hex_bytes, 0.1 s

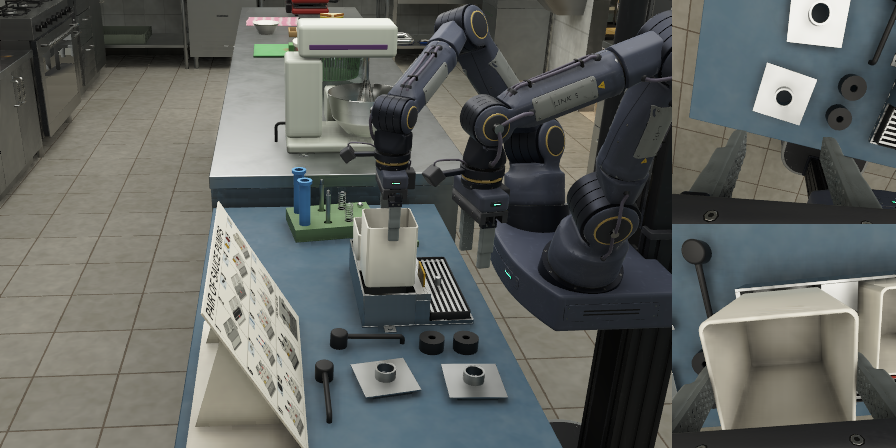R 114 614 1404, 0 100 0, -8 0 100, 99. L 236 549 1143, 0 100 0, -26 0 97, 58. Base. Camera 820, 1 40 92, 100 -1 0

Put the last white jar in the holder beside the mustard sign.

7F080283F80080080037D800800800800800800789800800800
